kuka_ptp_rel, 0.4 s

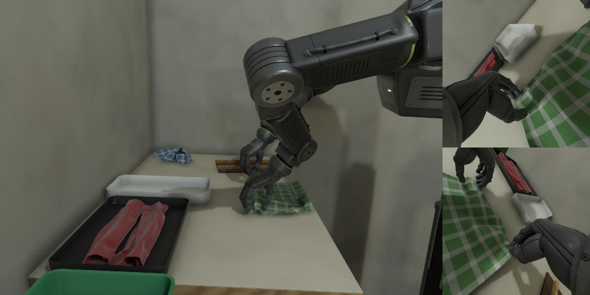R joints 66 50 -102 109 38 -36 39, 466 -130 46, 1 -3 -100, 73 68 -1, 0, tips 14 37 102, 17 49 105, 4 47 104, -11 43 103, -23 45 92. L joints 79 18 -130 112 28 -80 131, 413 65 18, 0 4 -100, -98 -19 0, 29, tips 12 -19 104, 18 -60 105, 3 -60 105, -10 -61 102, -24 -62 92. Torso joints 834. Base. Camera 286 868 373, 27 -93 -24, -96 -28 2

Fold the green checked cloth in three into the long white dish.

L: PTP_REL {A1 -0.23, A2 0.02, A3 -0.05, A4 -0.33, A5 -0.21, A6 0.20, A7 -0.06}
L: GRIP(29.0)
